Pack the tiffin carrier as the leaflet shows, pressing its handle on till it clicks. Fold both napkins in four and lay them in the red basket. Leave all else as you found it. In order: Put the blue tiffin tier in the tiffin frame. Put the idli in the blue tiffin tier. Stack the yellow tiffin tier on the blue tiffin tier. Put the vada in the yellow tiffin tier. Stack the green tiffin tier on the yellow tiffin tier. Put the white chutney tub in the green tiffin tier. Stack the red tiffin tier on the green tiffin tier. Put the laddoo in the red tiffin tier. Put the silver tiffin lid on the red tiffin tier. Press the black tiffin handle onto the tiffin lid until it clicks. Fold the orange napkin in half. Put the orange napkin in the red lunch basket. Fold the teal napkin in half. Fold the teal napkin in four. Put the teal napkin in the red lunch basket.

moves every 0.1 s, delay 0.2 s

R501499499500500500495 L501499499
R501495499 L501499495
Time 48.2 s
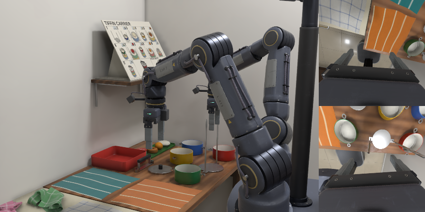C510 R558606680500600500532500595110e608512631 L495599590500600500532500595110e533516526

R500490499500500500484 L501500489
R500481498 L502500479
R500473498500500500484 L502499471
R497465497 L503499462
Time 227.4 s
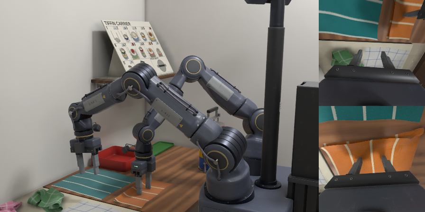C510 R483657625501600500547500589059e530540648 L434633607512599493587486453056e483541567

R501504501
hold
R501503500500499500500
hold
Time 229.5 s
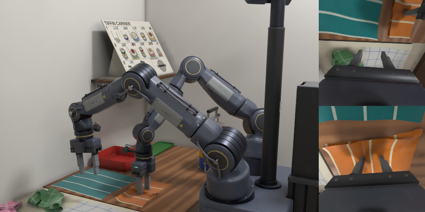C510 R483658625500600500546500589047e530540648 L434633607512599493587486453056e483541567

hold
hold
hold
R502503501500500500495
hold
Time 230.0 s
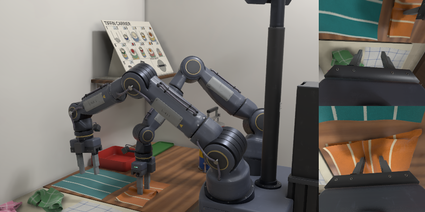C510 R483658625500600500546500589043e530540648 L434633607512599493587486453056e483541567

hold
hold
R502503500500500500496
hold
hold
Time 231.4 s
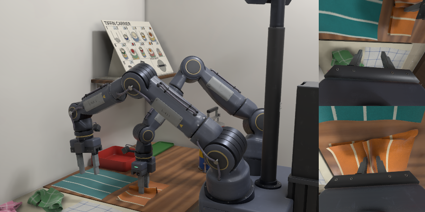C510 R483658625500600500546500589026e530540648 L434633607512599493587486453056e483541567

R502503500500500500496
hold
hold
hold
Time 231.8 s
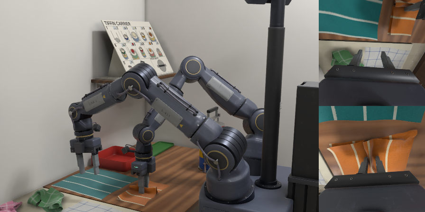C510 R483658625500600500546500589022e530540648 L434633607512599493587486453056e483541567

R502503500500500500495
hold
hold
hold
R502503500500500500495
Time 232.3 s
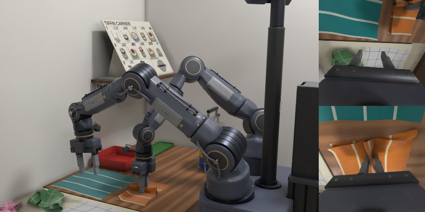C510 R483658625500600500546500589018e530540648 L434633607512599493587486453056e483541567

hold
R502503501
hold
R502503501500500499496
R502503501500500500504
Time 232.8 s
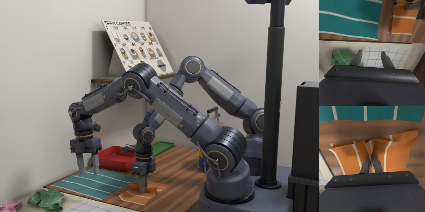C510 R483658625500600500546500589014e530540648 L434633607512599493587486453056e483541567

hold
R502503502500500500500
R502503502500500499504
hold
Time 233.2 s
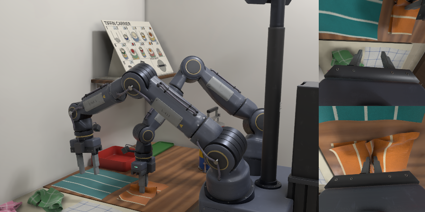C510 R483657625499600500546500589010e530540648 L434633607512599493587486453056e483541567

hold
hold
R502503501500500500490
hold
hold
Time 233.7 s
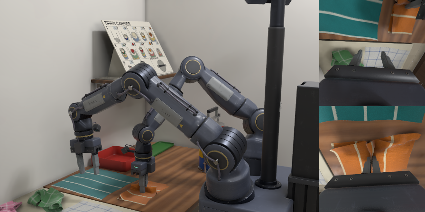C510 R483658625500600500546500589003e530540648 L434633607512599493587486453056e483541567

hold
hold
R502502501
hold
R502503501
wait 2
R502500501
R503497501
R502493501
R502487500
R501483500
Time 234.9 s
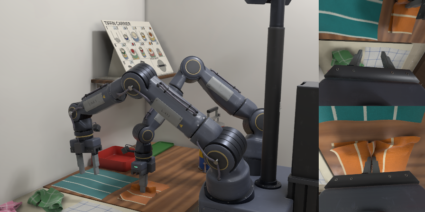C510 R483657625500600500546500589002e530539649 L434633607512599493587486453056e483541567

R501480500
R501479500
R501478500
R502478502
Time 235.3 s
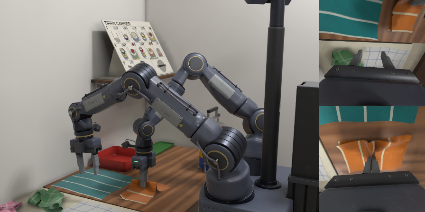C510 R483650625500600500546500589002e534535650 L434633607512599493587486453056e483541567

R501478503501501500500
R501478504501503500500
R501478504500506500500
R501479505500508500500
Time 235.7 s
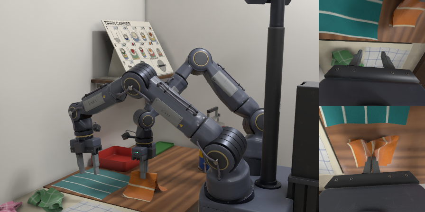C510 R484641626500600500547500588002e538531650 L434633607512599493587486453056e483541567

R501479506500508500500
R501480506500507500500
R501481506500507500500
R501485505500506500500
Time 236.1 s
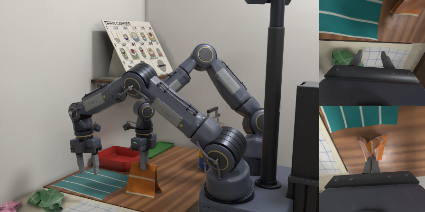C510 R483633628500600500556500583002e543527651 L434633607512599493587486453056e483541567

R501487504500505500500
R501491503500503500500
R501494502500502500500
R501497501
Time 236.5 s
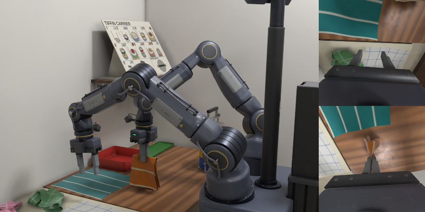C510 R484627630500600500562500578002e546525652 L434633607512599493587486453056e483541567

hold
hold
hold
hold
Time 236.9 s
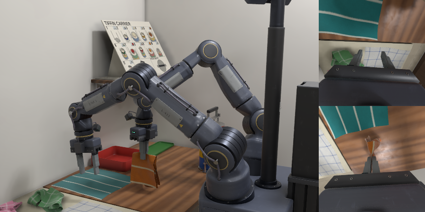C510 R483626630500600500563500578002e546525652 L434633607512599493587486453056e483541567

hold
hold
hold
hold
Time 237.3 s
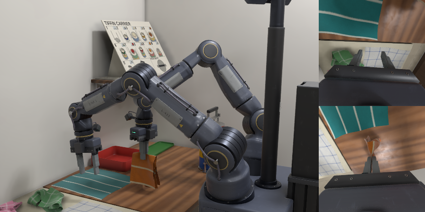C510 R483626630500600500563500578002e546525652 L434633607512599493587486453056e483541567

R501499500
hold
hold
hold
